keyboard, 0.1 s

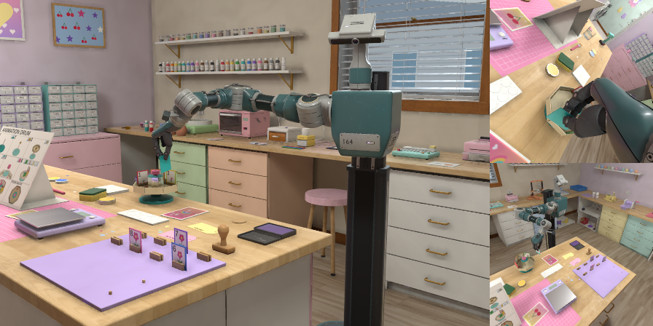R -286 270 1767, 1 99 13, -88 -5 47, 0, tips 15 40 124, 24 53 125, 7 51 125, -10 43 56, -22 41 51. Base. Camera 459, 0 16 99, 100 0 0

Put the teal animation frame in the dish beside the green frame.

> f3 w15 e3
